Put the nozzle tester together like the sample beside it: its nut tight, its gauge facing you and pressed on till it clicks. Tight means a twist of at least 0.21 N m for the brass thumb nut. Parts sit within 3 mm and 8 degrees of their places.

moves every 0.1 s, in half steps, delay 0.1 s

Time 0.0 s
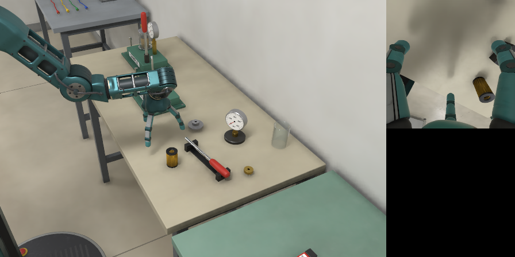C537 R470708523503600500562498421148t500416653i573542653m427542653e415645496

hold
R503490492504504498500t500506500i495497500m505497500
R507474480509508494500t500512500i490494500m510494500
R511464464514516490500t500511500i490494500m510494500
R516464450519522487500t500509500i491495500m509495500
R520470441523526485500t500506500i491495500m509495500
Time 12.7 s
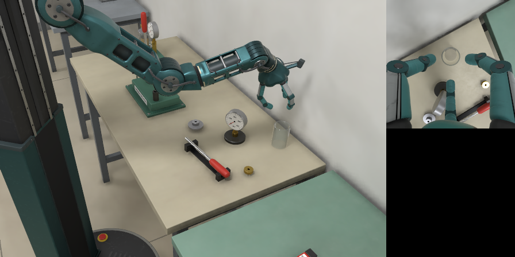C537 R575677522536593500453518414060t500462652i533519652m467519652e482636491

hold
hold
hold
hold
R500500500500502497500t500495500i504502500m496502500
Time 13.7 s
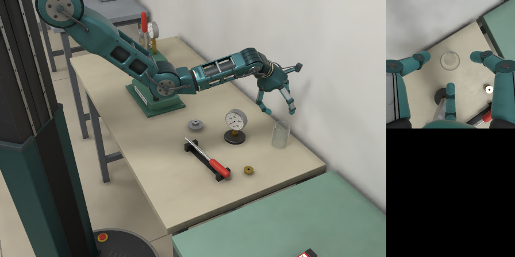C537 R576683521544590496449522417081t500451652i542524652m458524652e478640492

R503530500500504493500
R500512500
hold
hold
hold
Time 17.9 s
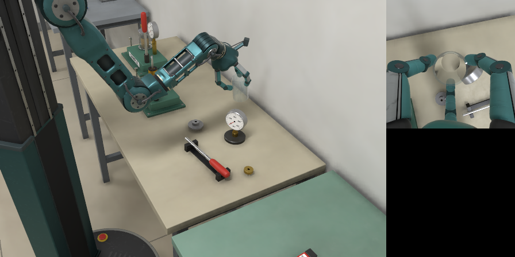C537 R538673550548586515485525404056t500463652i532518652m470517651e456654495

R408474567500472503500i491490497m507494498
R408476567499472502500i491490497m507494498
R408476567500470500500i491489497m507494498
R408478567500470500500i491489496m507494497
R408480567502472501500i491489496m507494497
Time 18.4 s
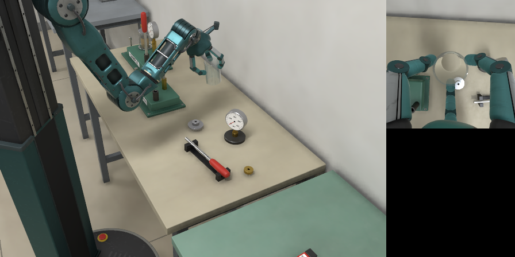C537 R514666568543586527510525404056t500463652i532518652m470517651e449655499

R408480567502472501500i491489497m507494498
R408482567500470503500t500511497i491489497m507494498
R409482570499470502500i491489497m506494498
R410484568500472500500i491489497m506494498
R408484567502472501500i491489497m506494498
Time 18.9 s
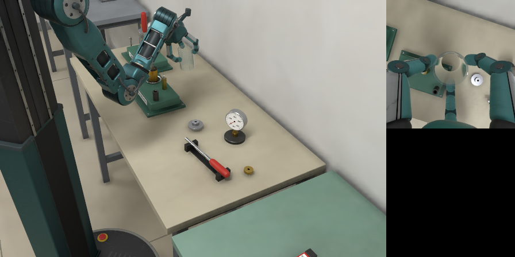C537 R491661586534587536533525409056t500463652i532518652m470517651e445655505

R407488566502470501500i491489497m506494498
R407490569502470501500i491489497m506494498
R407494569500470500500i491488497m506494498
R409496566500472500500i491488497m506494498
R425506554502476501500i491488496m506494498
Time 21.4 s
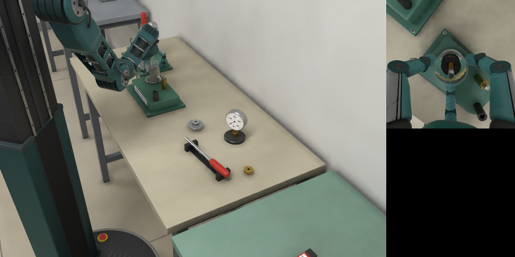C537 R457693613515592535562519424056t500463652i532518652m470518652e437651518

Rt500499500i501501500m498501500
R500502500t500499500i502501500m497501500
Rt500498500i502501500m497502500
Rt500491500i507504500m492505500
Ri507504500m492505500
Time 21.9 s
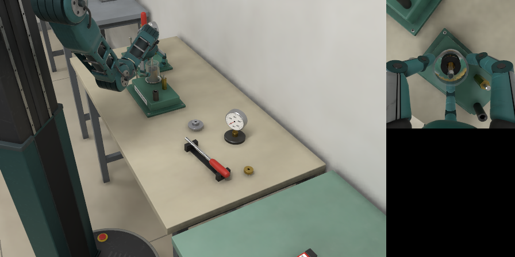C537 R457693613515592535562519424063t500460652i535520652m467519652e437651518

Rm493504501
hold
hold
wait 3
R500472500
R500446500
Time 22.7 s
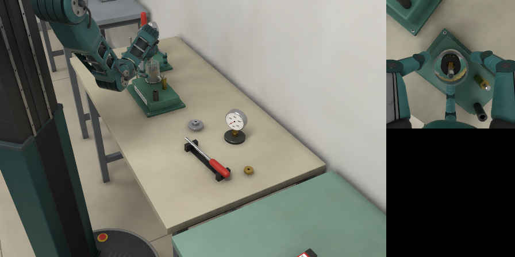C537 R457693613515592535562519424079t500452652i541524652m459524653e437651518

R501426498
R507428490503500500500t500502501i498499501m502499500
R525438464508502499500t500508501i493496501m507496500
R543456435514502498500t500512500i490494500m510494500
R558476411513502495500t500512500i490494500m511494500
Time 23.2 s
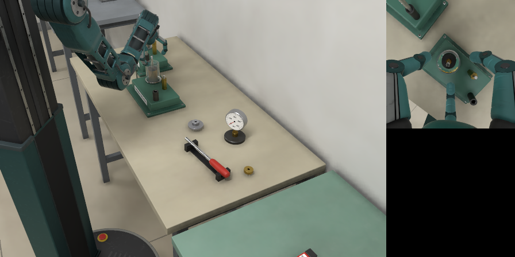C537 R459677611516591538562521425074t500455653i539523653m460523653e438651517

R565494404512502494500t500503499i497498499m503498499
R568510401506504495500t500506499i492495498m508496498
R567522405498504496500t500503500i497498500m503498500
R566532407490504497500t500504499i496497499m505497499
R566540410483504500500t500500501i501500501m500500501
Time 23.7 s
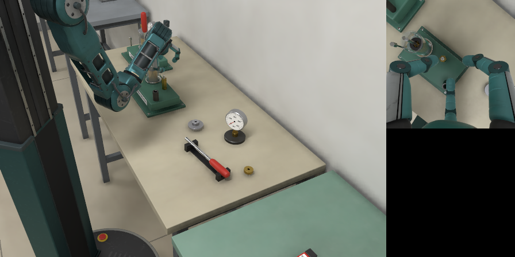C537 R476676587520587545561524425048t500467652i528516651m472516652e439658500

R564546413477504505500t500502500i497498500m503498500
R563552415471504509500t500506499i493496498m507496498
R561560418467504511500t500499500i501501500m499501500
R558568421465504515500t500498501i503502501m497502501
R555572429466504520500
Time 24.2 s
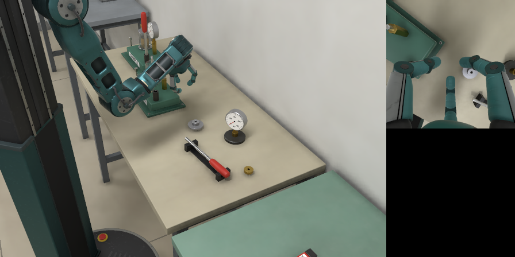C537 R492689564516595526558512420039t500471651i523513651m477513651e444658495

R552576434468504521500
R541572448474502519500
R527564465481500513500
R513538482
hold
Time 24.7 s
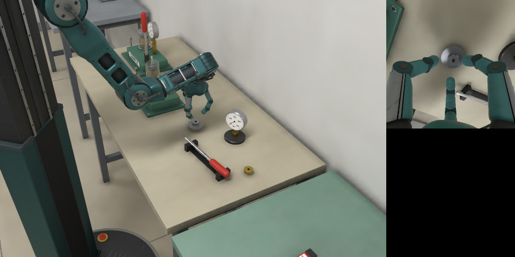C537 R503707548500600501556501417048t500468653i528516652m472516653e456653498

hold
R500498500500502500500
R500500500
R500500500500500500500
R500502500
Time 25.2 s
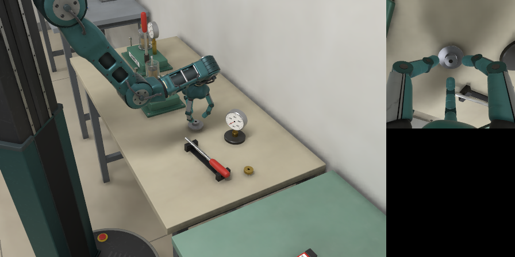C537 R503709547500600500555500416048t500468653i528516652m472516653e457652498

R502516501
R503532500t500504500i498499500m503499500
R501536498t500509500i493496500m507496500
R500530500t500513500i490494500m511494500
R500518500t500513500i490494500m511494500
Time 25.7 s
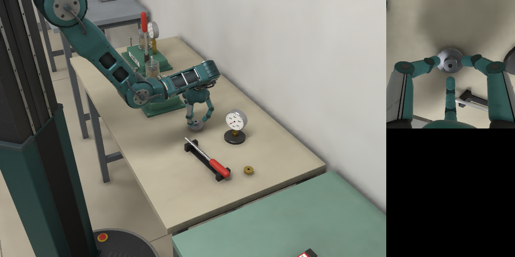C537 R503714547500600500555500417042t500472653i526515652m475515653e457652498

Rt500506500i491495500m505497500
R500498500t500500499i495497500m500500499
R500494500t500505497i496498497m506496497
R500482500t500511495i491495494m513493494
R500468500t500513495i489494493m514491493
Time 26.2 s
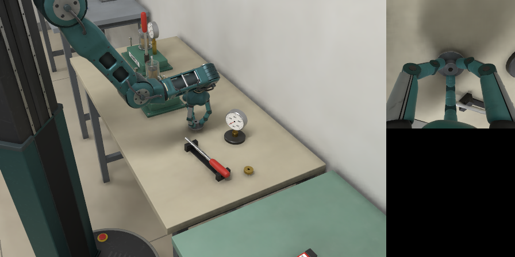C537 R504716547500600500555500417025t500480653i517510653m481511653e457652498

R500460500t500511496m513492494
R498460499t500511495i489493494m514491493
R500474500t500512494i487493493m516490492
R500490500t500514494i486492493m517490491
Ri485491492m518489490
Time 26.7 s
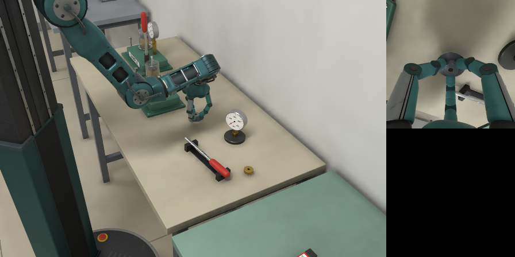C537 R503707547500600500555500417023t500482652i517510652m482510653e457652498

hold
hold
hold
R491478513506500495500
R478456528514500488500
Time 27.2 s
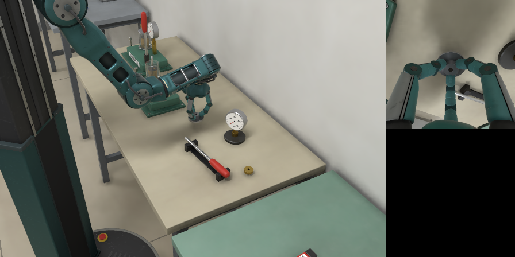C537 R503707547500600500555500417023t500482653i517510652m482510652e457652498

R464444548521498481500
R452442561526498477500
R444442573531498478500
R441444580532496483500
R440446585529496491500
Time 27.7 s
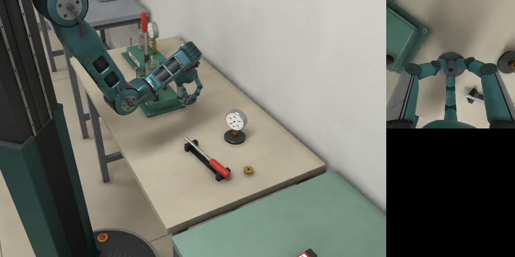C537 R494694561516597519557507418022t500482653i517510652m482510652e446657496

R441448586523496495500
R440450588516496502500
R441450590507494507500
R441452590498494513500t500514493m518488490
R440456592490494515500i485492492m517488490
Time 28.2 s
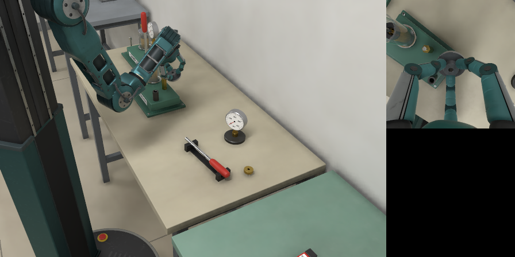C537 R479681583518592535560519422022t500482653i517510652m482510652e442657502

R441460593480496518500m517488490
R442464592472496519500m517488490
R447470585466498517500m517488491
R452480574464498516500m517488491
R464492558470498511500m517488491
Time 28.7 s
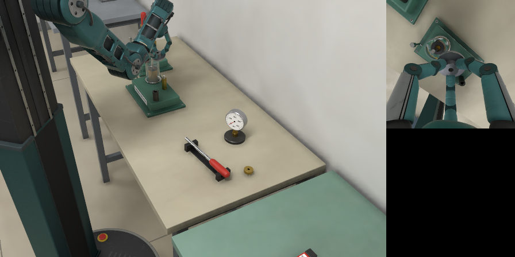C537 R464672606502599517560512421022t500482652i517510652m482510652e446641528

R476506537480498508500i485492492m517488490
R487508515490500503500m517488490
Ri485492492m517488490
Ri485492492m517488490
R501500498i485492492m517488490
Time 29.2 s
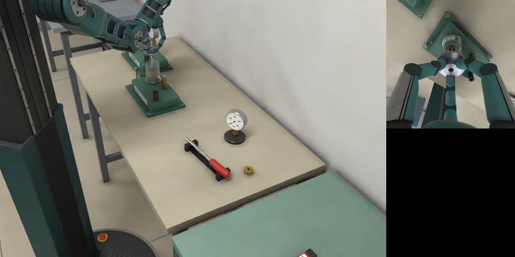C537 R458672615496600500560502420022t500482652i517510652m482510652e447628541

R500502500i485492492m517488490
R500510500499500502500i485492492m517488490
R500518500i485492492m517488490
R500522500i485492492m517488490
R500524500i485492492m517488490
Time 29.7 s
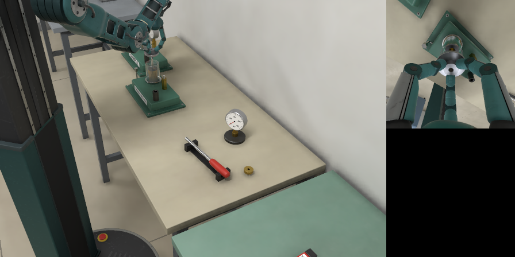C537 R458674615496600500560502420022t500482652i517510652m482510652e447629540

R498534499i485492492m517488490
R498540499i485492492m517488490
R498538499i485493492m517488490
R500528500t500511495i488494494m513491493
Rt500504498i496498498m505497498
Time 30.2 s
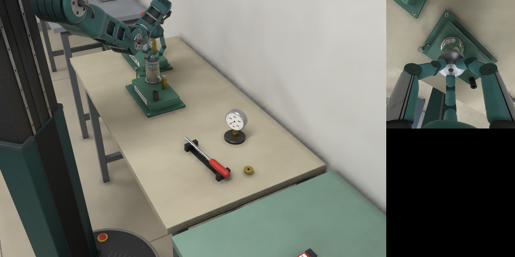C537 R458682615496600499560502420022t500482652i517510652m482510652e447630540

R500504500t500499500i501500500m499500500
Rt500499500
Rt500498500i501501500m499501500
Rt500498500i502501500m498501500
Rt500493500i505503500m495503500
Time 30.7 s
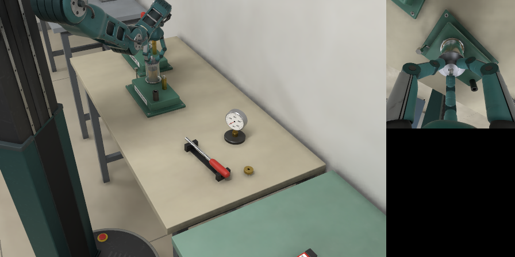C537 R458684615496600500560502420027t500479653i518511652m480511653e447630540

Rt500491499i510506500m491505499
Rt500492500i511507501m491505500
Rt500496500i510506501m496502500
Ri508505501m501500500
hold
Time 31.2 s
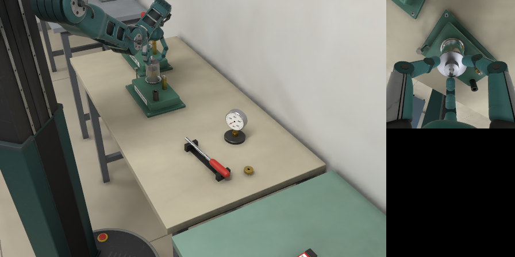C537 R458684615496600500560502420048t500470653i529517652m472516652e447630540

Ri499499500
Ri495497500
Ri494497500
R501496498
R501476498
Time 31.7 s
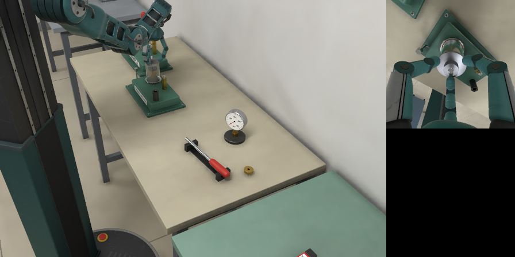C537 R458684615496600500560502420045t500470653i528516652m474515652e447630539

R503456495t500497500i501501500m498501500
R514448480507504497500
R526456460513510495500i502501500m498501500
R540472433522516493500
R553480415526520491500
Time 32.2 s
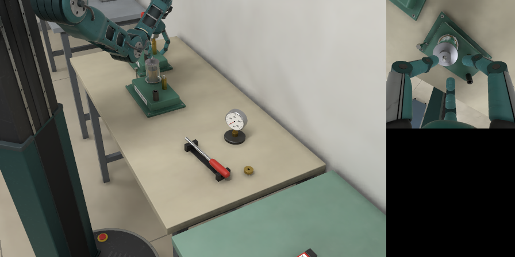C537 R462674610498600507557507418049t500467653i528516652m472516652e447635535

R559492402527522490500
R563498400527524490500
R563506400524524487500
R566510400521524488500
R565512401518524488500
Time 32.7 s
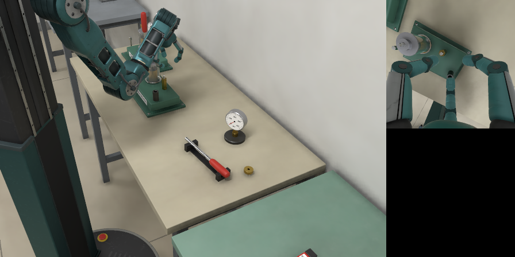C537 R477672586512595529541522412050t500467653i529517652m472516652e445653510

R564514403514524488500
R564518403511524488500
R563520405508524489500
R563520405504524491500
R564520406500524493500
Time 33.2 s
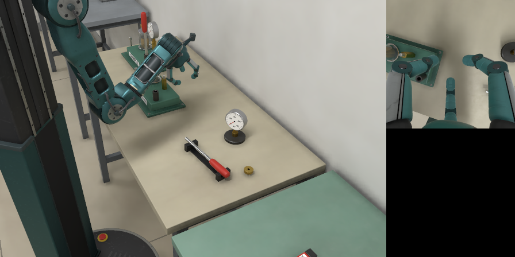C537 R494676561528589536524530408050t500467653i529517652m472516652e437660489

R564522406498526496500
R564526406495526497500
R563526407493524500500
R563528407490524503500
R565528409490524507500
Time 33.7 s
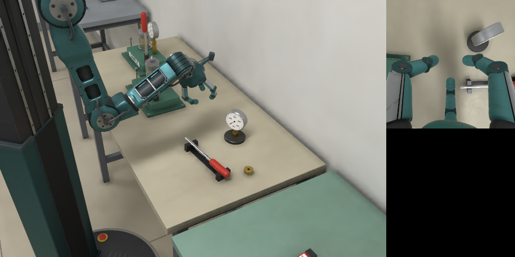C537 R511682537536589527505527404050t500467653i529517652m472516652e434662482

R565530409489524509500
R564530410489524512500
R564534410488524516500
R565536411489524519500
R564538410489524522500
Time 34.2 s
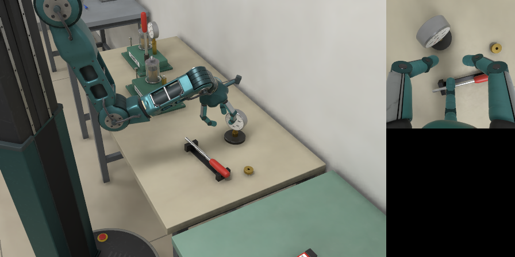C537 R527691513530595512482518403050t500467653i529517652m472516652e443660480

R562540412491522526500
R563544415493522527500
R561552418493520527500
R554558423494518525500
R540558443496514519500
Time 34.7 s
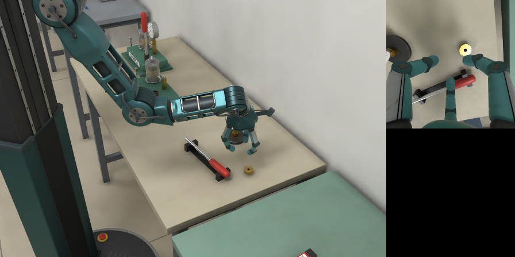C537 R543703490508600502461504408050t500467653i529517652m472516652e463652476

R524554466499510512500
R509534484499504504500
hold
R500500500498500499500
R499500502
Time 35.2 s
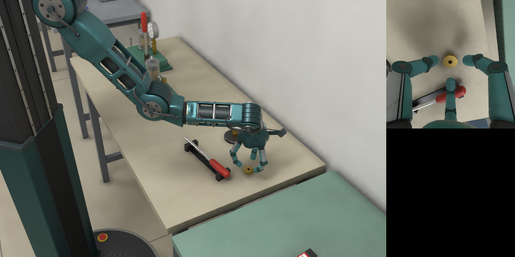C537 R547712483500600500456500410050t500467653i529517652m472516652e474645473

R499504502
R500518500
R500532500t500503500i498499500m502499500
R502534501t500509500i493496500m507496500
R500530500t500513500i490494500m510494500
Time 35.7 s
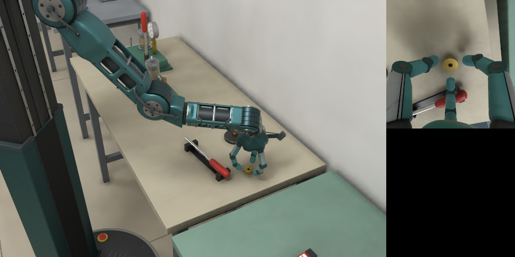C537 R547716484500600500455500410047t500469653i528516652m472516652e475644473

R500518500t500513500i490494500m510494500
Rt500506500m506497500
R501496498t500502499i499499499m501499499
R500494500t500506497i493496496m508495496
R500480500t500511495i487493493m514492493
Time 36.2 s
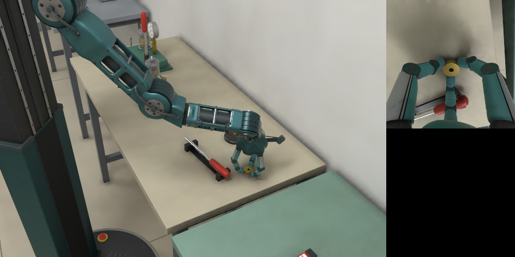C537 R547719484500600500456500410029t500479653i520512653m480512653e476643473

R500468500i488493494m512493494
R500460500
R498462499i488493494m512493494
R500474500t500511494i486492493m514492493
R500490500t500513494i484491492m515491492
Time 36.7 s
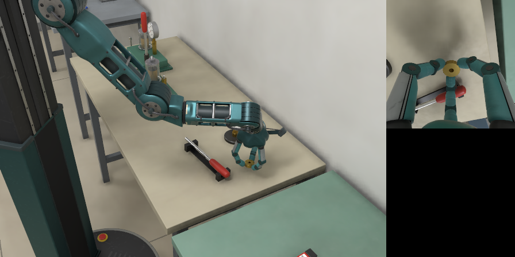C537 R547711484500600500456500410027t500480653i519511652m481511652e474645473

Rm516491492
hold
R499496502
R490484515501496496500
R478472531501490488500
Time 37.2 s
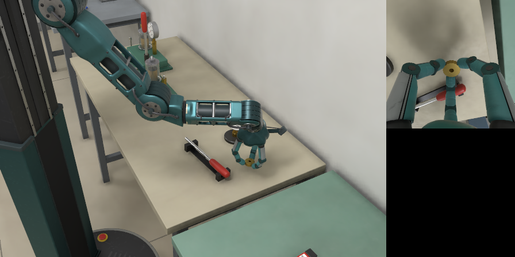C537 R547710484500600500456500410026t500480652i519511652m481511652e474645473

R458464556502482480500
R444460576502476472500
R434462586504472471500
R434464590505470472500
R435466591506470475500
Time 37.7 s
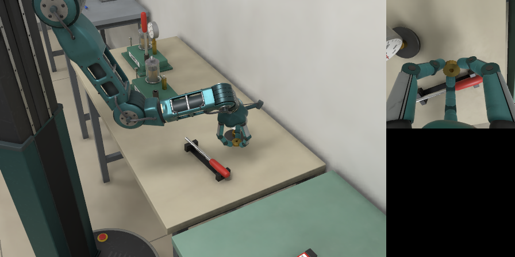C537 R535700501521598504474509404026t500480652i519511652m481511652e456656478

R434468593506470477500
R434470593508470479500
R434470593510470483500
R434470593509470487500
R434472593508468489500
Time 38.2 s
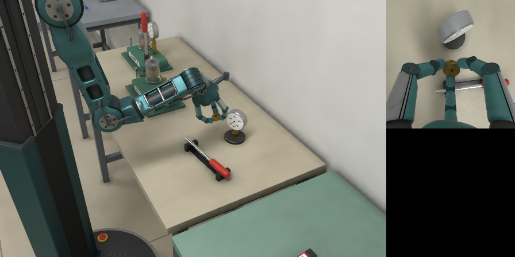C537 R519692525537591518503518402026t500480652i519511652m481511652e438661481

R436472594506468492500
R437474593503470495500
R436474594504470498500
R436474594502468501500
R435474596498468503500
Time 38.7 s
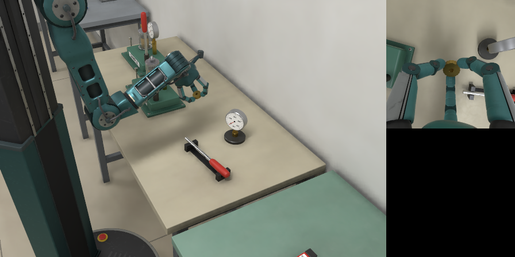C537 R502685550535588531531520407026t500480652i519511652m481511652e434662484

R436474594495468504500
R436476594494468505500
R437476595490470507500
R436476597486470510500
R435476599483470510500
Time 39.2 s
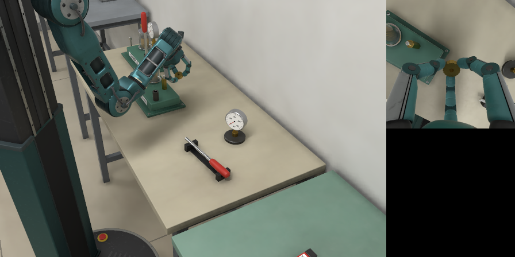C537 R485679574522592532554516417026t500480652i519511652m481511652e440659496

R438478598480470511500
R438480598477470511500
R437482595476470510500
R440484592474470509500
R444490586474472509500
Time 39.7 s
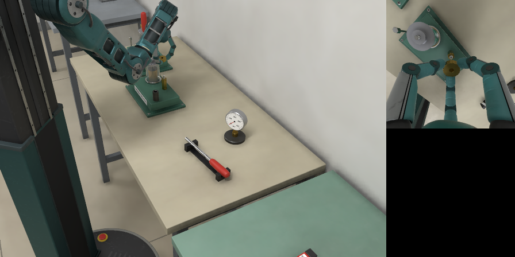C537 R468674599507598516574506433026t500480652i520511652m481511652e447646521

R451494576477476508500
R462504557481482506500
R473510538488488504500
R486508517
R497502505499498502500
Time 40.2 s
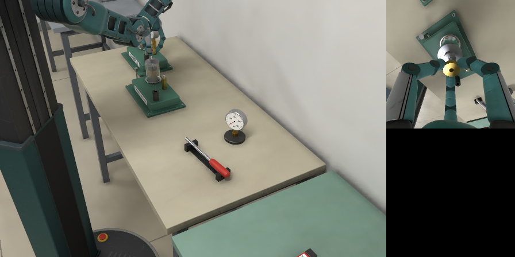C537 R458675614501600499584499446026t500480652i520511652m481511652e448625543

hold
hold
R501510498
R500518500i483491492m516492492
R498522499m517492492
